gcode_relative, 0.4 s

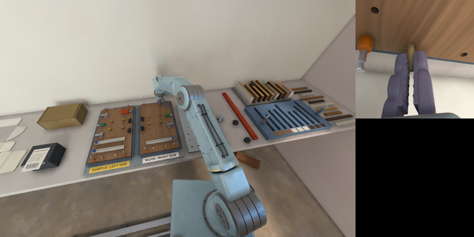R 709 345 37, 19 17 -97, -67 74 0, 6. Base. Head 2 49. Camera 17 187 655, 65 2 -76, 3 -100 0

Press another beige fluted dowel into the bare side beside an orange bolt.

G91 G1 X0.5 Y0.3 Z4.4 A0.0 B-0.1 C0.0 S21.0
